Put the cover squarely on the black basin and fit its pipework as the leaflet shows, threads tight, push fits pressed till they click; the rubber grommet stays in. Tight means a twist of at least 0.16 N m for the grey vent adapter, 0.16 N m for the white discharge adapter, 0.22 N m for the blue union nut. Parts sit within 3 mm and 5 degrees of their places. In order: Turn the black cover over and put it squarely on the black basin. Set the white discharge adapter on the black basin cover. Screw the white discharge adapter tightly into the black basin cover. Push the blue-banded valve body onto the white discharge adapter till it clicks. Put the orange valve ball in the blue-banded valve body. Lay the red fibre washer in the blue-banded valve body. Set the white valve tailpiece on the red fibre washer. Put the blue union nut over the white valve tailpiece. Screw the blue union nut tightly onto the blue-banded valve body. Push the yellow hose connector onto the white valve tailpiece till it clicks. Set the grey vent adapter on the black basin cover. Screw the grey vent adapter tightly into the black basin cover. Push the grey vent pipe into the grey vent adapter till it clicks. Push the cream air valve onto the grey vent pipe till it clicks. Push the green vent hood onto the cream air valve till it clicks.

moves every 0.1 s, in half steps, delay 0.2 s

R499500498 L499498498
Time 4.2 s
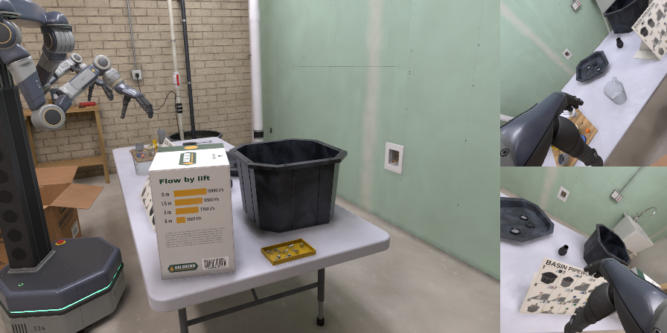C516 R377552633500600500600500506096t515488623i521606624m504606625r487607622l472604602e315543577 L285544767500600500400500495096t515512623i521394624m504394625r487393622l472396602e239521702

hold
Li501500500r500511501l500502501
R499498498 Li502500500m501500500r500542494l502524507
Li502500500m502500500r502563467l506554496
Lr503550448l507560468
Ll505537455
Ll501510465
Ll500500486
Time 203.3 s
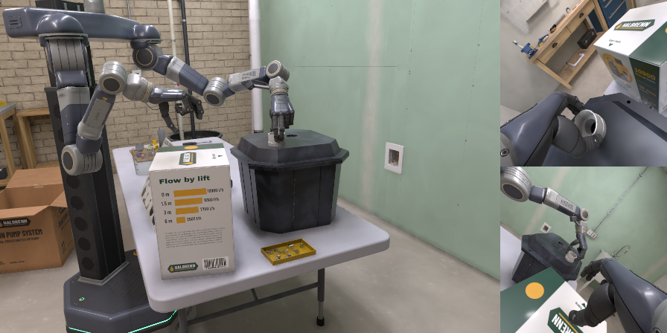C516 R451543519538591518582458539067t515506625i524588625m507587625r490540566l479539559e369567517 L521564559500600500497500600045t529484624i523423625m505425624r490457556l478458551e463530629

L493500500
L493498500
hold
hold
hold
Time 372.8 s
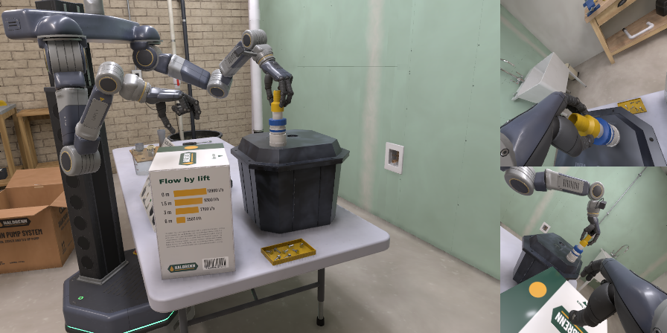C516 R449543519538591518582458538067t515506625i524588625m507587625r490540566l479539559e367568517 L521535558500600500430500571033t514478624i524429625m505429625r490457556l478458551e466523634

L498532501
L498540501
L498544501
L498540501
hold
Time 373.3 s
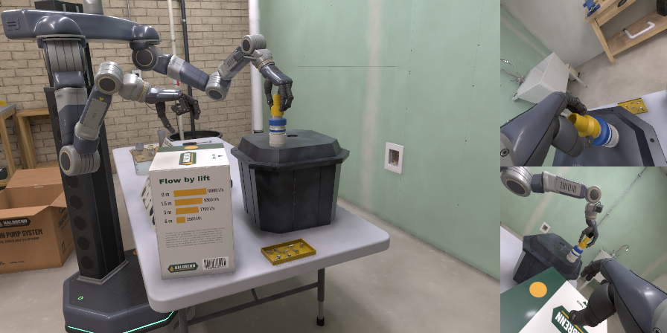C516 R448542519539591518582458538067t515506625i524588625m507587625r490540566l479539559e367568517 L521539558502600499430502571033t513478624i524430625m505430625r490457556l478458551e465525634

hold
L499528503
L499518503t505468490i498515496m500514495
L498510501t501489498i499505499m500505499
L497502502t500501500i500499500m500499500
L497500502t500501500i500498500m500498500
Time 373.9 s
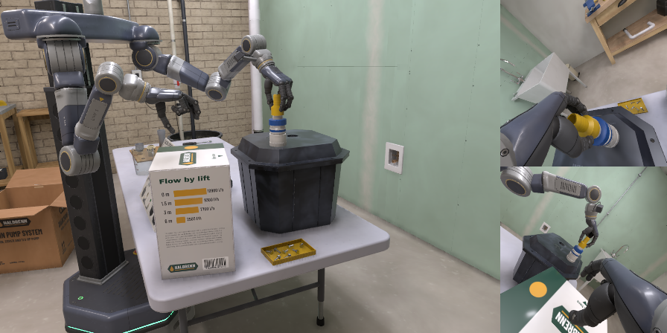C516 R449543519539591518582458538067t515506625i524588625m507587625r490540566l479539559e367568517 L521539558501600499430501571033t513479624i524430625m505430624r490457556l478458551e465525634

Lt500502500i500497500m500497500
Lt500503499i500496500m500496500
Lt501510499i500488500m500488500r500502504l500501504
Lt501508500i500491500m501491500l500501503
Lt501504501m501495501r500502507l501502506
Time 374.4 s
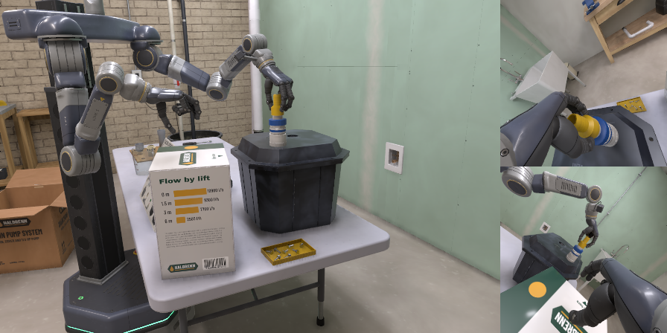C516 R449543519538591518582458538067t515506625i524588625m507587625r490540566l479539559e367568517 L521539558500600500430500571041t513483624i524427625m505426624r490457556l478458551e465525634

Lt501500501r500500504l500501503
Lr500500502l500500503
Lr500500502l500500502
Ll501501502
Lr500500502l501500501
Lr500500502l501500501
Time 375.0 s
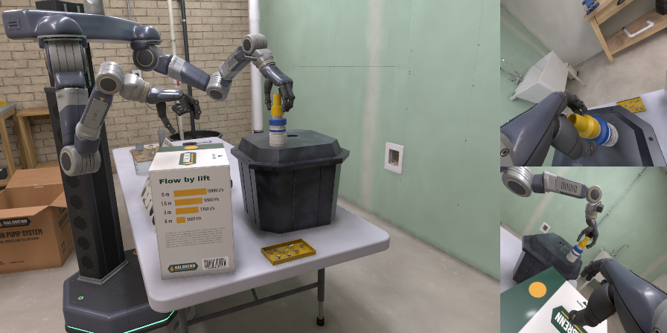C516 R449543519538591518582458538067t515506625i524588625m507587625r490540566l479539559e367568517 L521539558500600500430500571056t515489624i524418625m506418626r490459563l478460558e465525634

L497482499l500500501
L497456499e512470497
L498430504e518454495
L499410510e521444492
L503424531500494500500
L510466567500486500500
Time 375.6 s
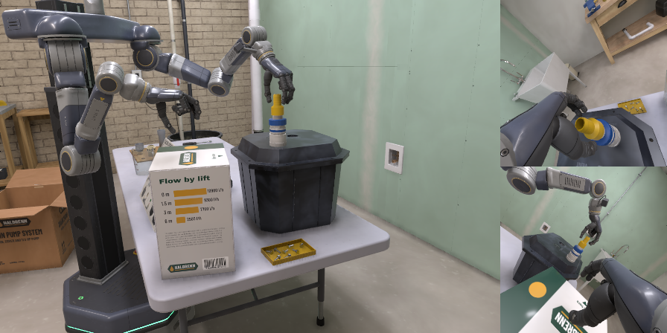C516 R449543519538591518582458538067t515506625i524588625m507587625r490540566l479539559e367568517 L521530558500600500430500571056t515489624i524418625m506418626r490459566l478461560e468519633

L513502596500482500500t500507500i500492501m500492500
L514520605500482500500
L516524604500482500500i500494500e478528562
L515524602500482500500e475524558
L514524600500482500500e473524555
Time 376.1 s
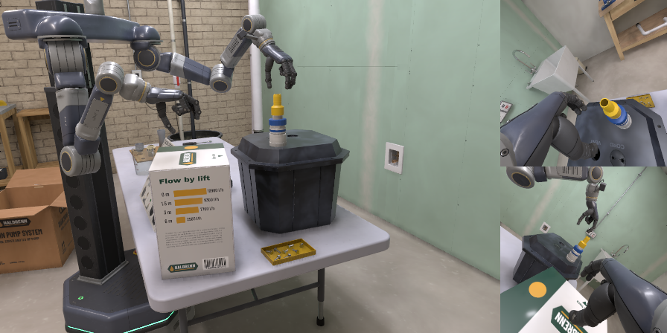C516 R449543519538591518582458538067t515506625i524588625m507587625r490540566l479539559e367568517 L524523577500600500422500562067t515494624i524411626m506412626r490459566l478461560e467518643

L514526600500482500500
L514526600501480502500
L515524602501480502500
L512524601502482499500
L507524600502482499500
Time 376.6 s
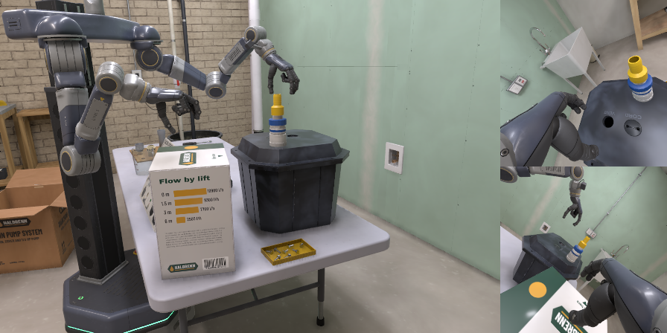C516 R449543519538591518582458538067t515506625i524588625m507587625r490540566l479539559e367568517 L528530605500600500412500547071t515496624i524410625m506410626r490459566l478461560e459526658

L502524600500480500500e465518539
L498526601500480500500e463518538
L492526600500480500500e461520532
L487526598500478500500e461522527
L482526599502478499500e458522527
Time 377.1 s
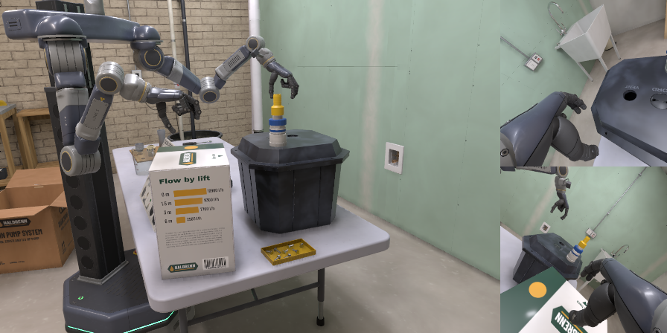C516 R449543519538591518582458538067t515506625i524588625m507587625r490540566l479539559e367568517 L531537634500600500405500530071t515496624i524410625m506410626r490459566l478461560e449532669

L477526598502480499500
L471526596500480500500
L467526597500478500500
L462526593500478500500
L458526591503480501500
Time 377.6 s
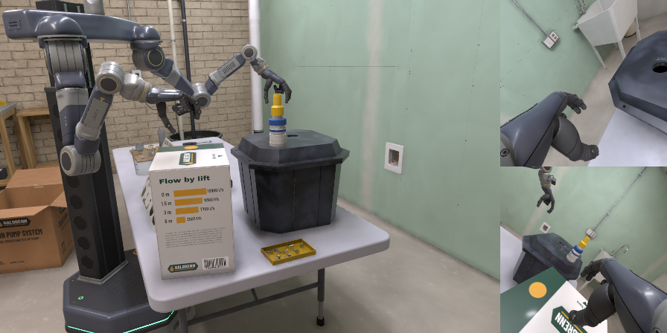C516 R449543519538591518582458538067t515506625i524588625m507587625r490540566l479539559e367568517 L525545662500600500400500510071t515496624i524410625m506410626r490459566l478461560e437538676

L456526592503480501500
L456526592500478500500e455516512
L455528590500478500500e457512511
L455526590500480500500
L454528588500480500500
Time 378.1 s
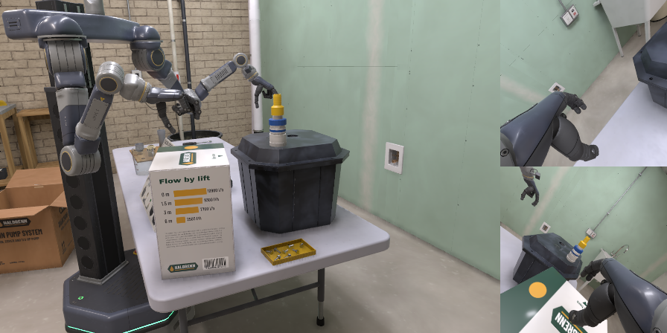C516 R449543519538591518582458538067t515506625i524588625m507587625r490540566l479539559e367568517 L514553688500600500401500489071t515496624i524410625m506410626r490459566l478461560e424544679

L452532585500478500500
L450548563500476500500
L450570525503478501500
L456582497503482501500
L466582484500486500500e461544449
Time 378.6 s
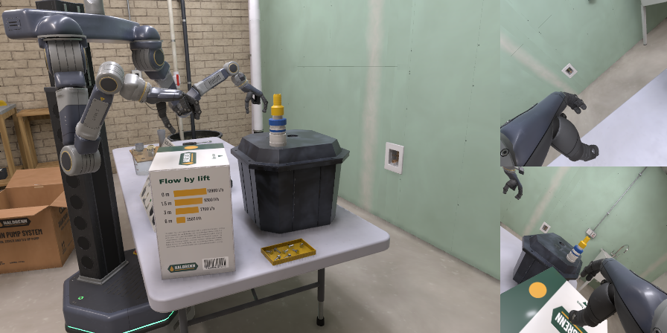C516 R449543519538591518582458538067t515506625i524588625m507587625r490540566l479539559e367568517 L502563711500600499405500468071t515496624i524410625m506410626r490459566l478461560e414549678

L479570482500492500500
L490550492
L496530498
hold
hold
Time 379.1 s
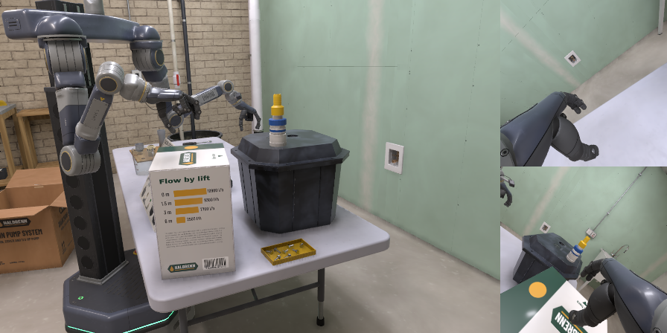C516 R449543519538591518582458538067t515506625i524588625m507587625r490540566l479539559e367568517 L494583709500600500409500458071t515496624i524410625m506410626r490459566l478461560e406559666

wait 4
L499498498
hold
hold
hold
B499502502
B497507508
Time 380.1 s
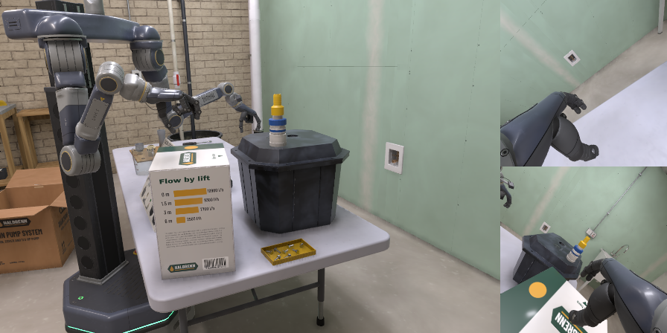C516 R449543519538591518582458538067t515506625i524588625m507587625r490540566l479539559e367568517 L494585709500600500409500459071t515496624i524410625m506410626r490459566l478461560e405559666

B494515517
B490524527
B486531535
B483537543
B481543550
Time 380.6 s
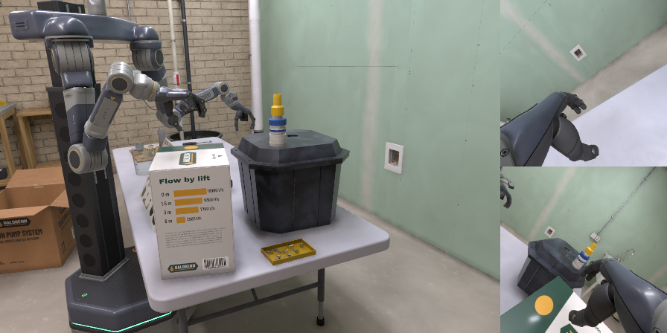C516 R452543533537591520580458543067t515506625i524588625m507587625r490540566l479539559e370568524 L486584725500600501412500453071t515496624i524410625m506410626r490459566l478461560e401560674

B478549556
B475553561
B473556565
L496498500 B472559569
B471561571
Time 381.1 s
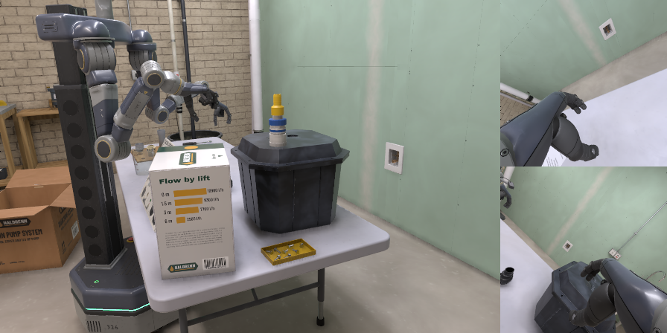C516 R457543582532591527569458559067t515506625i524588625m507587625r490540566l479539559e378568554 L449585777500600500424500435071t515496624i524410625m506410626r490459566l478461560e379560708

B470562572
B470561572
B471560570
B472558568
B474555564
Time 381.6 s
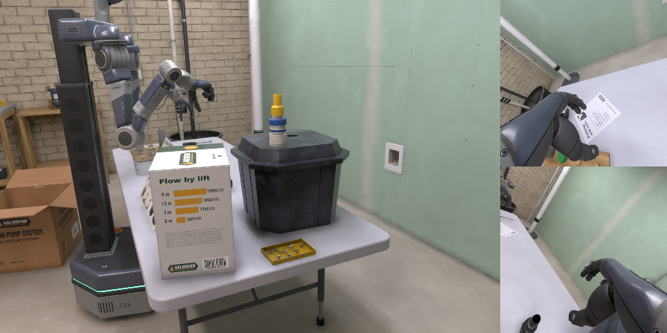C516 R447543646523591535550458576067t515506625i524588625m507587625r490540566l479539559e379568597 L386585831500600500444500417071t515496624i524410625m506410626r490459566l478461560e338560744

B476551560
B479546554
B482541547
B485535539
B488528532
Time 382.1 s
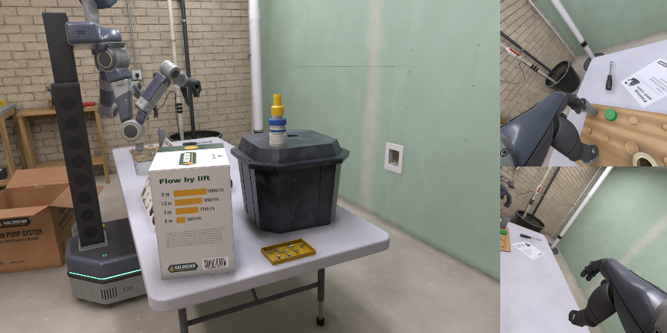C516 R426542695515591539531458585067t515506625i524588625m507587625r490540566l479539559e371568633 L324585861500600500465500406071t515496624i524410625m506410626r490459566l478461560e295560767

B491520524
B495512514
B498505505
hold
hold
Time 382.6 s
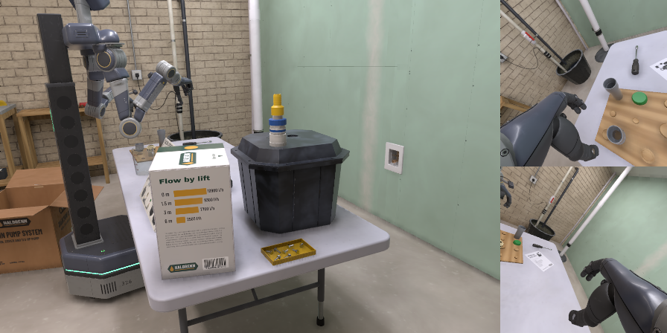C516 R414542714511591541523458588067t515506625i524588625m507587625r490540566l479539559e364568649 L297585870500600500474500403071t515496624i524410625m506410626r490459566l478461560e274560773

hold
hold
L500526500
L503556501
L506580501
